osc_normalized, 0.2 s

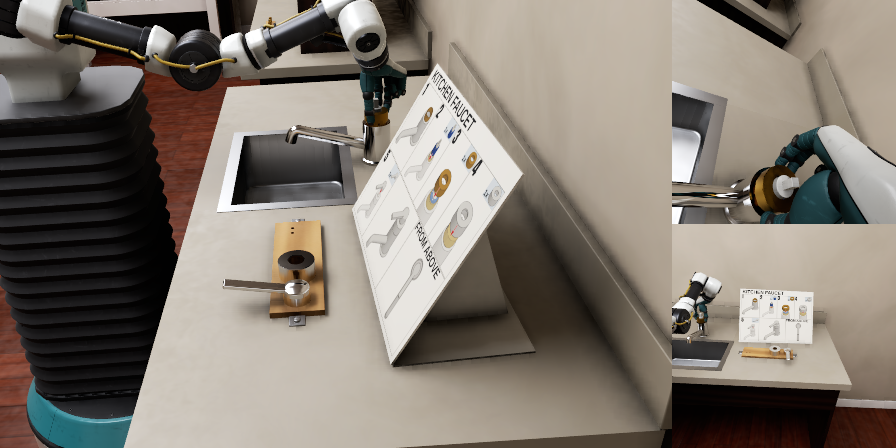R 672 -157 105, 0 0 -100, 46 89 0, 46, tips 15 13 124, 24 75 125, 6 74 125, -10 40 66, -22 40 59. Base. Camera 525 -1461 608, 3 86 -50, 100 -7 -4

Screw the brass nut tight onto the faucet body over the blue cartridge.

[0.003, 0.002, -0.005, -0.006, -0.003, 0.023, 0.13, 0.002, 0.009, 0.000, 0.000, -0.001, 0.001, 0.000, -0.008, 0.000, 0.000, 0.000, 0.000, 0.000, 0.000, 0.000, 0.000, 0.000, 0.000]
